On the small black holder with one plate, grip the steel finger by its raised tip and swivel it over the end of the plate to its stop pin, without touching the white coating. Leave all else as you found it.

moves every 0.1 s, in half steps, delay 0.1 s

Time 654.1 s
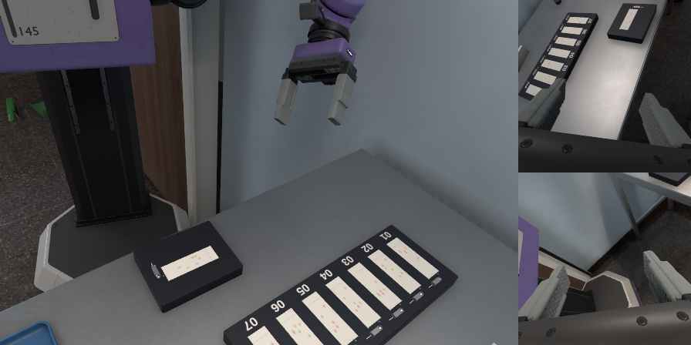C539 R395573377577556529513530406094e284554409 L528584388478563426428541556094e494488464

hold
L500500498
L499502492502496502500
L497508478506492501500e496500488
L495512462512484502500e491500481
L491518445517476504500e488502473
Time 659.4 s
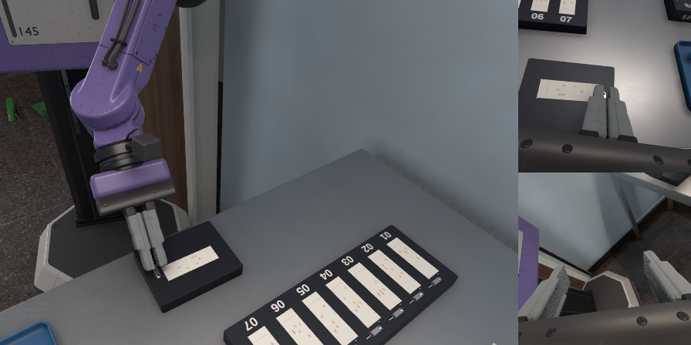C539 R395573376577556529513530406094e284554409 L477609332534570437412500453006e481510420

L502500502502536500500
L502500502502536500500
L502500502500536500500
L502500502500538500500
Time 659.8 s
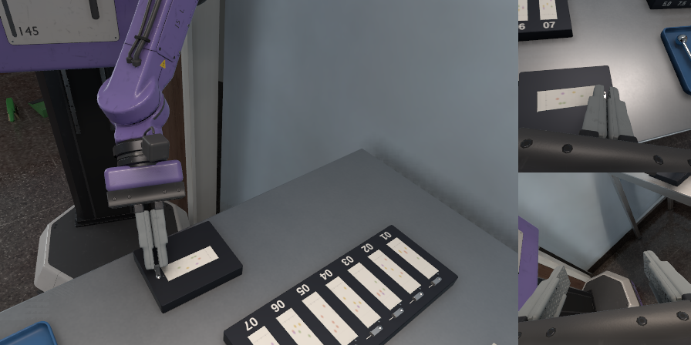C539 R395573376577556529513530406094e284554409 L478609333520570431404500472006e488509423

L502500502500538500500
L504500501500538500500
L504500501500538500500
L504500501500536500500
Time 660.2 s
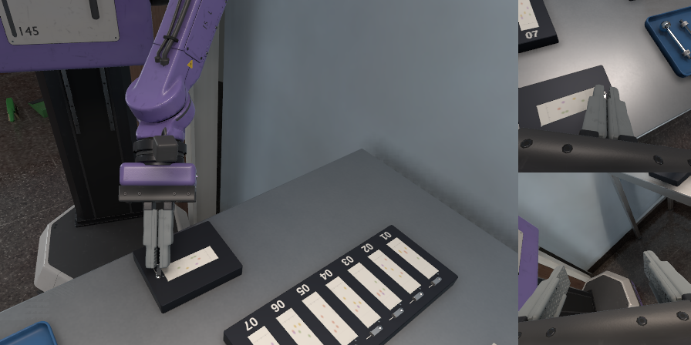C539 R395573376577556529513530406094e284554409 L478609333505570428400500493006e497510426

L502500502500536500500
L502500500500536500500
L502500500500538500500
L504500499500538500500
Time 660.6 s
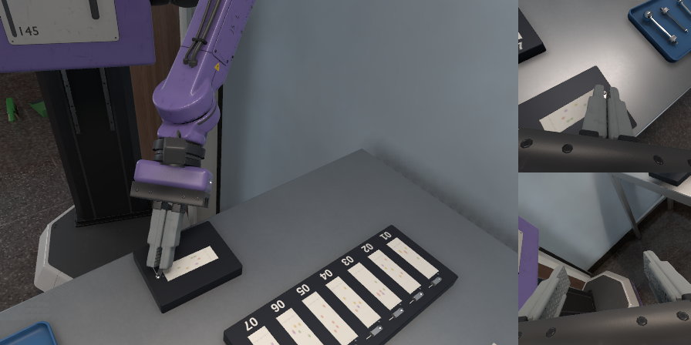C539 R395573376577556529513530406094e284554409 L478609333489570429401500515006e505513429

L504500499500538500500
L504500499500536500500
L504500499500536498500
L504500499500536498500
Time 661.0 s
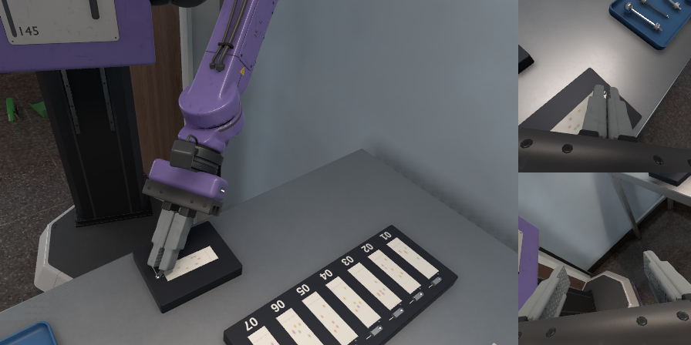C539 R395573376577556529513530406094e284554409 L478609332474569433407500536006e510516431

L504500499500538500500
L504500499500538500500
L504500499500536500500
L504500499500536500500
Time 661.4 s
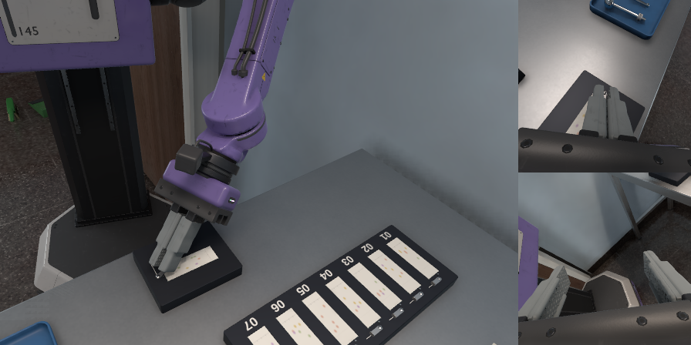C539 R395573376577556529513530406094e284554409 L479609332460570440416500555006e513520431

L502500498500536500500
L502500498500536500500
L502500498500532498500
L502500498500528498500
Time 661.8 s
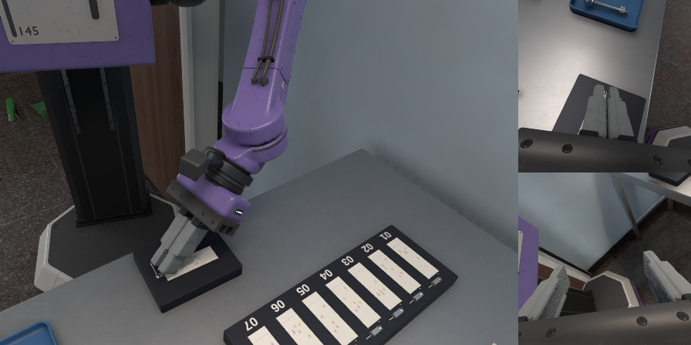C539 R395573376577556529513530406094e284554409 L479609332450570449428500569006e514524429

L502500498500522500500
L502500498500518500500
L502500500500512500500
L502500498498508500500
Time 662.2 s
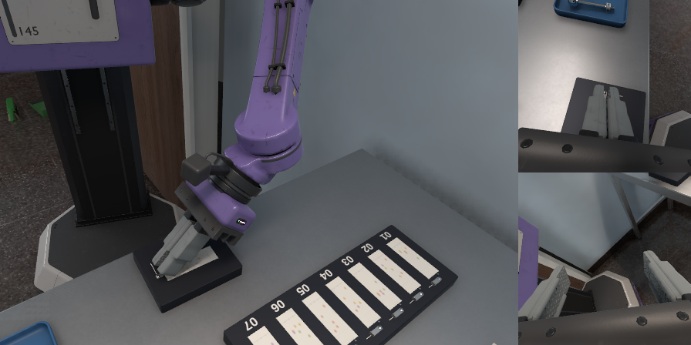C539 R395573376577556529513530406094e284554409 L479609332443570457440500580006e514527427

L500500500
hold
hold
L500500500500500500540
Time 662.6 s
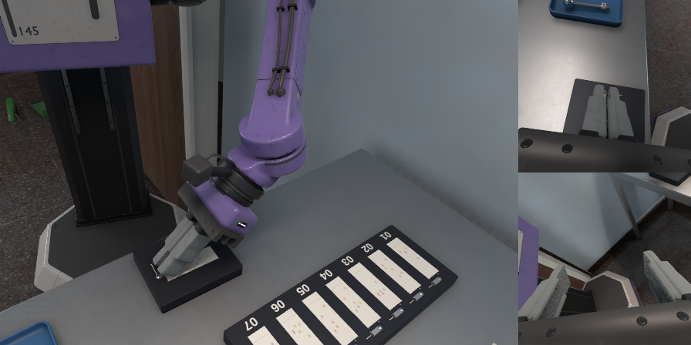C539 R395573377577556529513530406094e284554409 L479609332440569460444500583006e514528426

L500500500500500500540
L500500500500500500540
L500500500500500500512
L500498500
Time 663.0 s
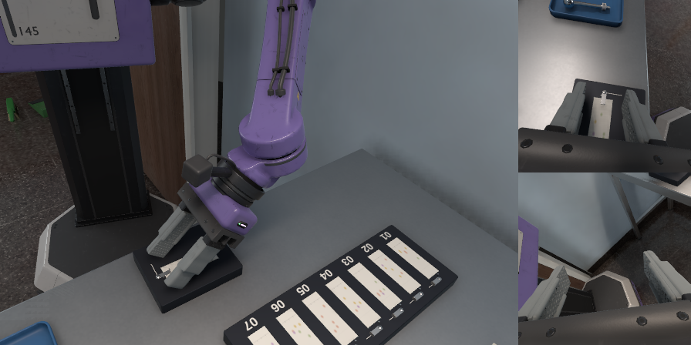C539 R395573376577556529513530406094e284554409 L479609332440569460444500583050e514528426

L502488502
L504472501
L506444503
L506420503
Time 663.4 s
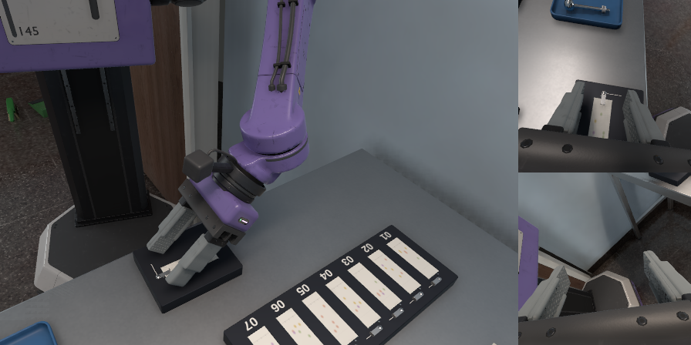C539 R395573376577556529513530406094e284554409 L480607332440569460444500583050e514527427

L503402504
L498400500e489454526
L494412499e489462520
L493430495e490474513
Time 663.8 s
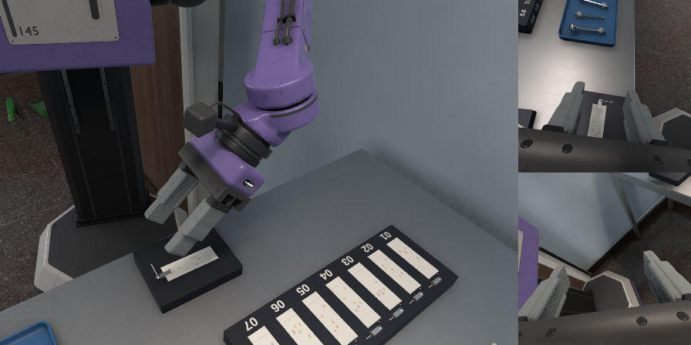C539 R395573377577556529513530406094e284554409 L480591332441569459444500583050e513519431

L496456497
hold
hold
hold
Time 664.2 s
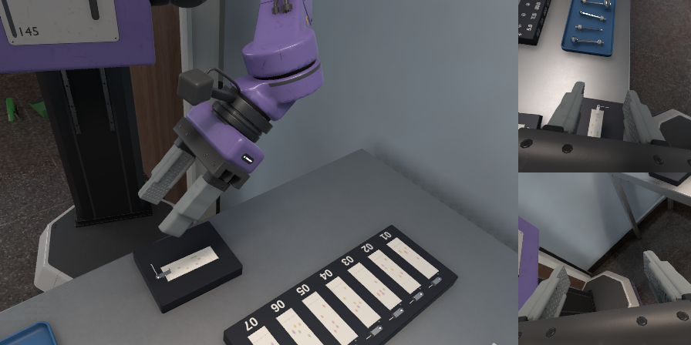C539 R395573376577556529513530406094e284554409 L480584332441570460444500583050e511516432

hold
hold
hold
hold
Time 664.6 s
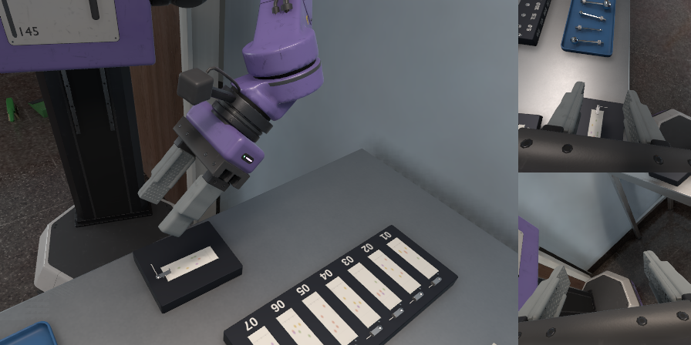C539 R395573376577556529513530406094e284554409 L479584332441569460444500583050e511516432

hold
hold
hold
hold
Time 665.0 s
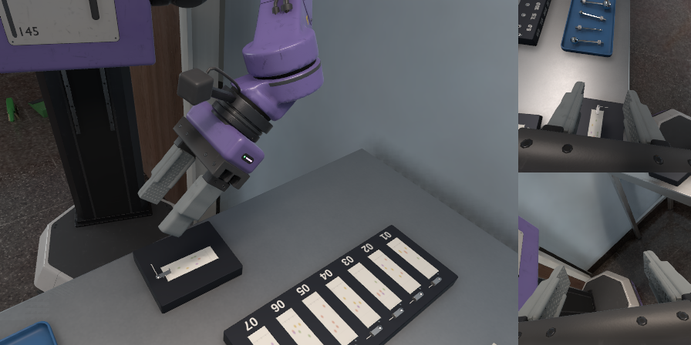C539 R395573376577556529513530406094e284554409 L479584332440569460444500583050e511516432

done
